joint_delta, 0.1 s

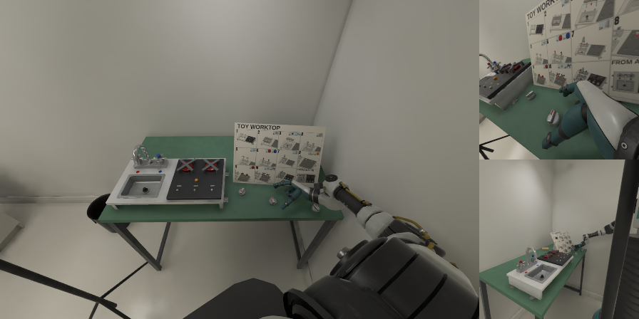R joints -6 51 64 131 -44 -27, 397 -449 845, 31 78 -54, 93 -37 0, 96, tips 15 -12 123, 23 106 124, 6 104 125, -10 40 66, -21 40 60. Torso joints 445. Base. Head -30 44. Camera 61 -48 1551, 62 -36 -70, -50 -87 0

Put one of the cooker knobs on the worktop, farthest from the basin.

R491510516506509509494t500511501i500492501m500491500l500500500 B500500500 E501500
